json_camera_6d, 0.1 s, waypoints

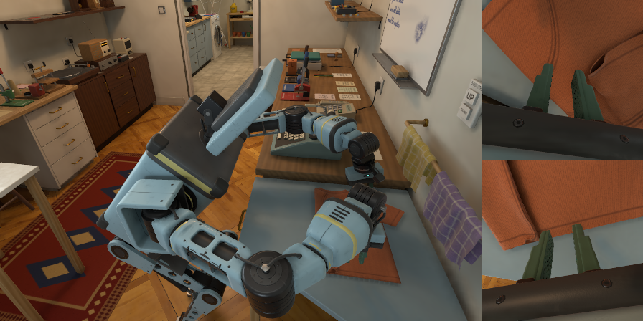R 317 273 776, 9 84 53, 98 4 -21, 24. L 440 127 990, 23 84 49, -97 18 16, 24. Base. Camera 1459, -4 -84 -55
{"right": {"position": [0.317, 0.273, 0.776], "rotation": [0.198, -0.537, 0.820, 0.977, 0.035, -0.213], "gripper": 0.024}, "left": {"position": [0.440, 0.127, 0.990], "rotation": [-0.046, 0.508, -0.860, -0.971, 0.178, 0.157], "gripper": 0.024}, "base": [0.000, 0.000, 0.000]}

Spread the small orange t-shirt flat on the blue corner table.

{"right": {"position": [0.329, 0.273, 0.773], "rotation": [0.189, -0.537, 0.822, 0.979, 0.035, -0.202], "gripper": 0.025}, "left": {"position": [0.449, 0.126, 0.985], "rotation": [0.279, 0.368, -0.887, -0.902, 0.418, -0.110], "gripper": 0.024}, "base": [-0.001, 0.000, 0.000]}
